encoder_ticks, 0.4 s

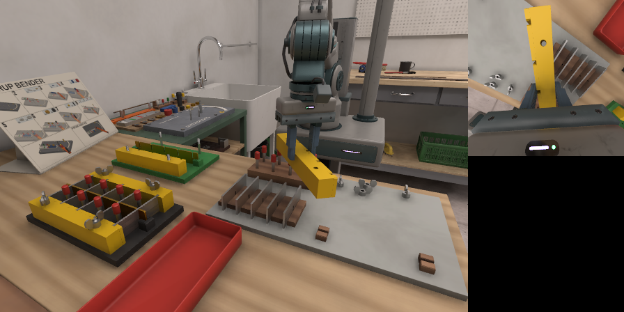R joints 9 21 18 114 -9 46 -21, 503 47 140, 0 0 -100, 58 -82 0, 35. Torso joints 505. Base. Camera 1043 167 371, -81 -43 -40, -46 89 -3
2149,2287,2251,3342,1948,2577,1806,35,505,0,0,2048

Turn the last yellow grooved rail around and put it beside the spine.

2193,2250,2193,3384,1984,2565,1894,1,505,0,0,2048
